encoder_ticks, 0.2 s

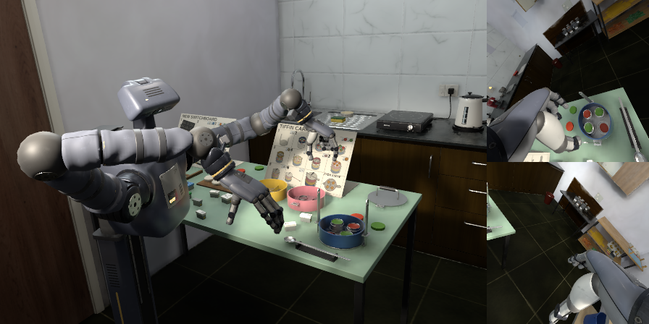R joints -6 130 26 121 105 -56 50, 462 -270 323, 0 0 -100, 100 0 0, 96, tips 15 -12 123, 21 106 124, 4 106 125, -13 107 122, -28 104 102. L joints 98 47 -68 101 70 -95 49, 572 223 316, 0 2 -100, -100 -2 0, 41, tips 15 -8 124, 15 -85 125, 6 -44 74, -10 -40 66, -21 -39 60. Torso joints 629. Base. Camera 696 -1060 764, -28 90 -33, 96 28 -7
1977,3527,2343,3426,3239,1411,2619,96,15,-12,123,21,106,124,4,106,125,-13,107,122,-28,104,102,3164,2586,1277,3199,2848,968,2611,41,15,-8,124,15,-85,125,6,-44,74,-10,-40,66,-21,-39,60,629,0,0,2048

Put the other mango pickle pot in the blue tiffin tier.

1977,3528,2344,3424,3241,1411,2618,96,15,-12,123,21,106,124,4,106,125,-13,107,122,-28,104,102,3173,2581,1288,3186,2866,963,2599,40,15,-9,124,15,-85,125,6,-44,74,-10,-41,66,-21,-39,59,629,0,0,2048
